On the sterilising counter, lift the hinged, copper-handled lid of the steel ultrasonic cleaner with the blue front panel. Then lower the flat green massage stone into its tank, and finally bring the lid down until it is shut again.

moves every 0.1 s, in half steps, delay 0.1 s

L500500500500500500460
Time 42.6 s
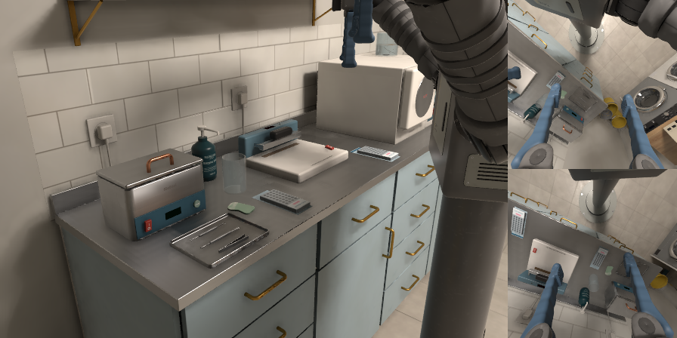C521 R556534523500600500485500401124e588494596 L546515454500600500485500401124e547487379

L488508503502496501460
L472518510505492503460
L446534516510484506500
L421550523513478509460
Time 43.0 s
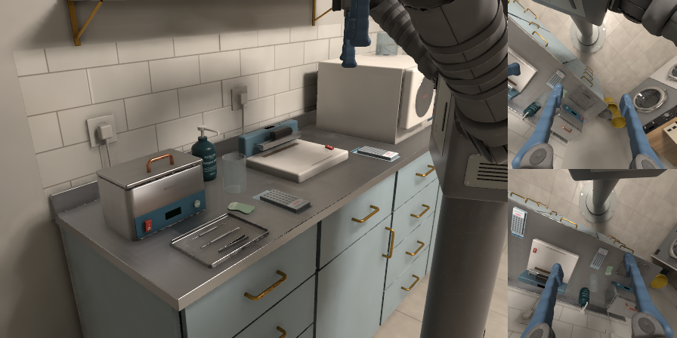C521 R556534523500600500485500401124e588494596 L544516455499600502488502401106e546488379

L400562528517472510464
L388570532520468511500
L383574535520466513500
L381576536522466513500
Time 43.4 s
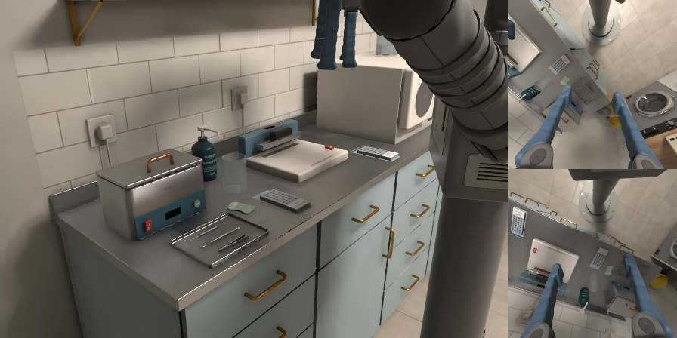C521 R556534523500600500485500401124e588494596 L528526459493599510503510401075e540496378

L379576536523464515500
L377576537523464515500
L377576537523464515500
L377576535523466515500
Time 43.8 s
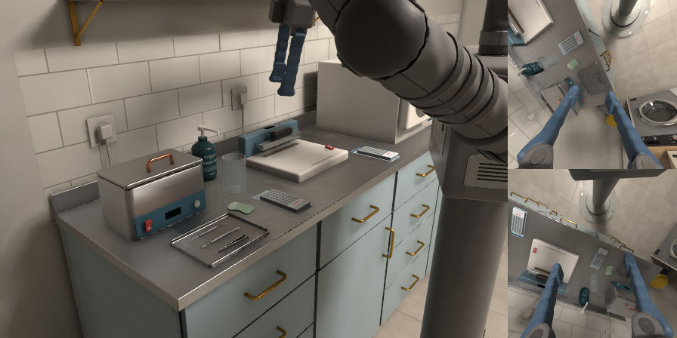C521 R556534523500600500485500401124e588494596 L508539465483597519522522405056e533507377

L377576535523466515500
L377576535521466515500
L379578536521464515500
L379580536521464515500
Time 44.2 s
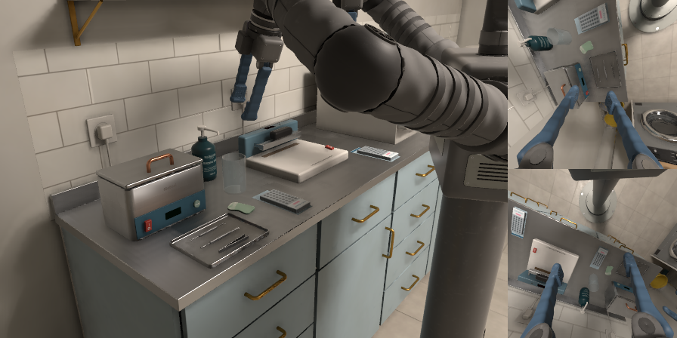C521 R556534523500600500485500401124e588493596 L488551471472592526537535414056e528517378

L381582536523464515500
L383584535523464515500
L392590537523466515500
L400594537521466515500
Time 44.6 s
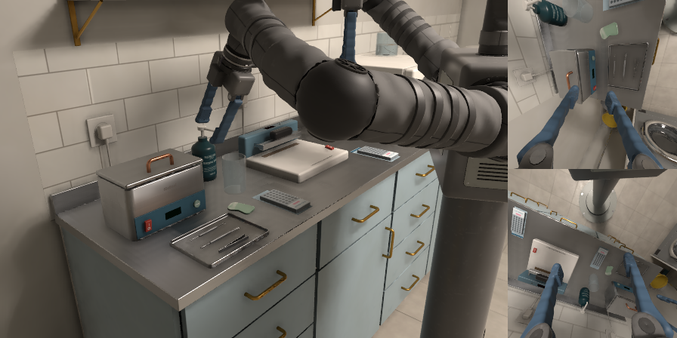C521 R556534523500600500485500401124e588493596 L469565477460587529551547428056e522527381

L414594535520468513500
L430590531518472512500
L447576526513480509500
L460560521
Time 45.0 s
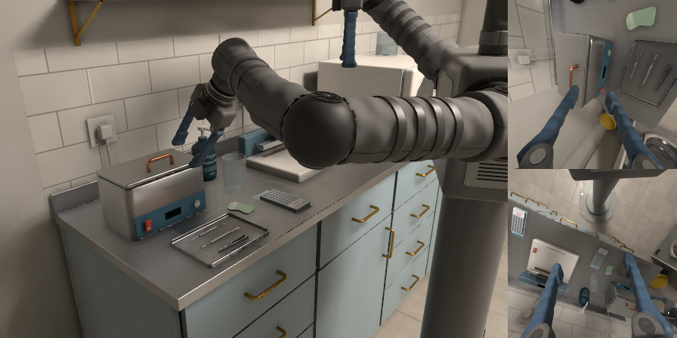C521 R556534523500600500485500401124e588493596 L455580482449581530559558443056e518538385

L475540515
L486522508
L495510503501500502500
hold
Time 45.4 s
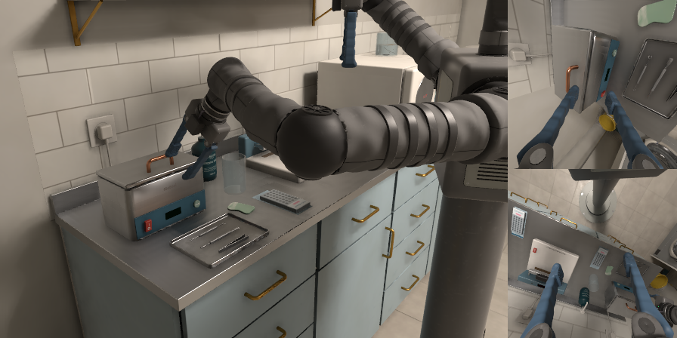C521 R556534523500600500485500401124e588493596 L451587485447579530559560446056e517543388

hold
L498502501
L492512508
L482526517
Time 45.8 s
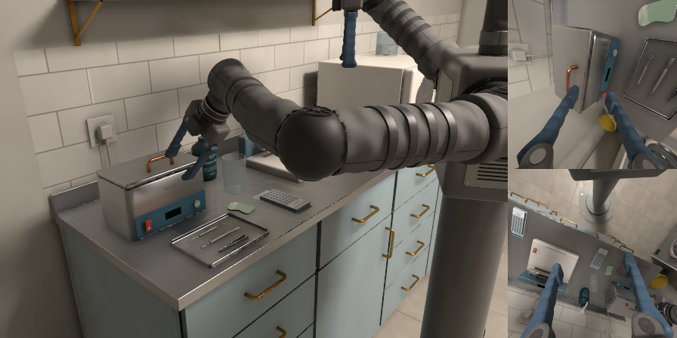C521 R556534523500600500485500401124e588494596 L451587485447579530559560446056e517543388

L472542528
L464550534
L464544534
L467530531
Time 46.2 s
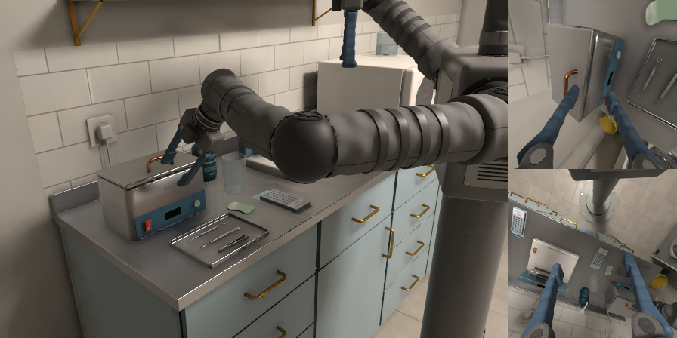C521 R556534523500600500485500401124e588493596 L446593489447579530559560446056e515546393

L477510523
L486492516
L487474512
L485460514
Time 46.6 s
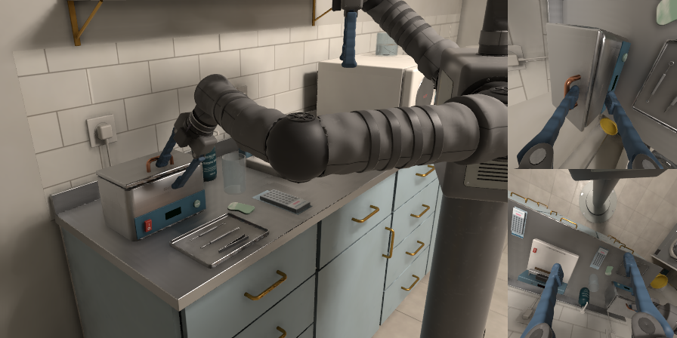C521 R556534523500600500485500401124e588493596 L442595492447579530559560446056e513548398

L480452518
L477446523500500500482
L466440530
L457432540500500500463
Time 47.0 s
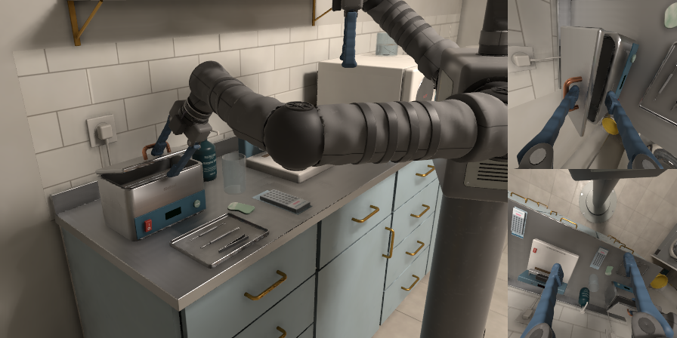C521 R556534523500600500485500401124e588493596 L439588495447579530559560446056e512544401

L450432546
L448432547
L452444544501500502500
L458448538503500503500
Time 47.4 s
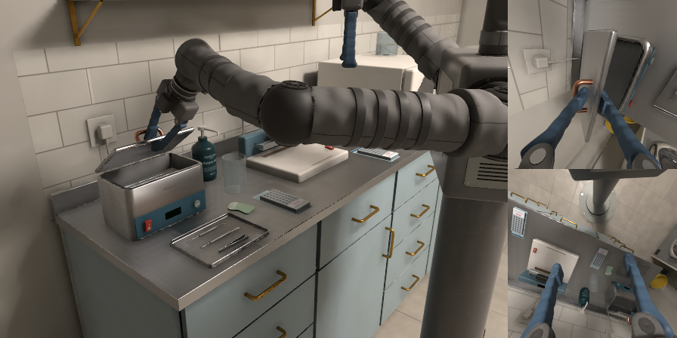C521 R556534523500600500485500401124e588493596 L431577502447579530559560446018e511538412

L465446532503498505500
L467442531506498507504
L464448534506500509500
L460456537506500509509
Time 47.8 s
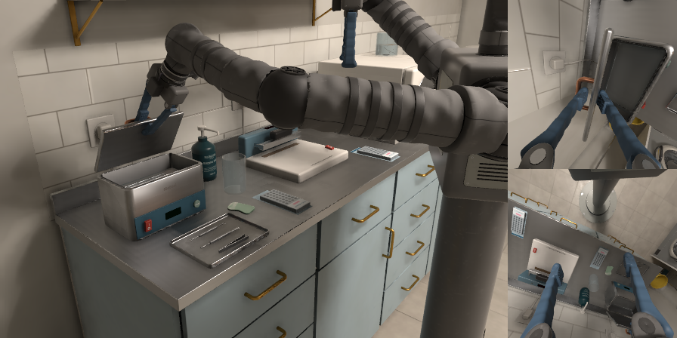C521 R556534523500600500485500401124e588493596 L425568508445578531558562448019e511534422

L453468541506500509500
L450478546506500509507
L452490546506500509500
L455500541506500507506
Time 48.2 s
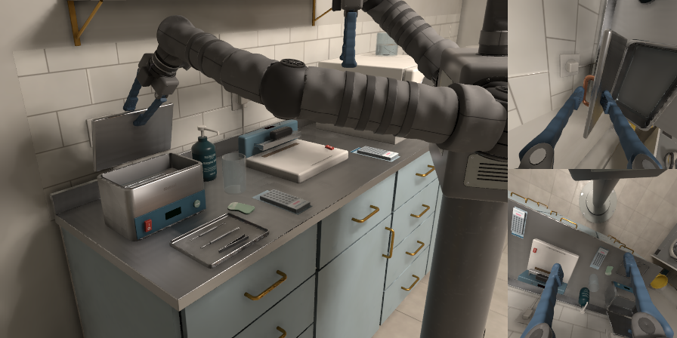C521 R556534523500600500485500401124e588493596 L418563515442574534555566450035e512533432

L463506533
L472508526503498505500
hold
hold
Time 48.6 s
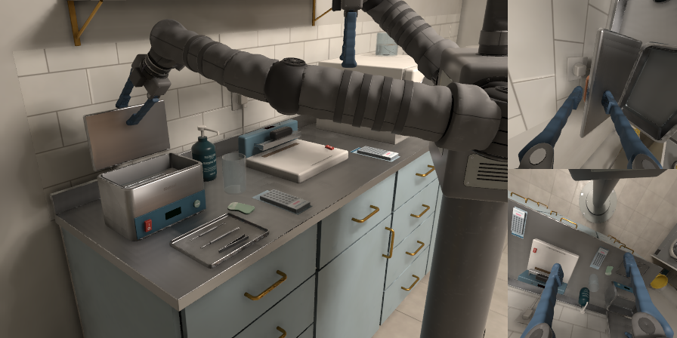C521 R556534523500600500485500401124e588493596 L412564520440572536554569451041e513533444

L497502503501500502500
hold
hold
hold
L510486491500500500518
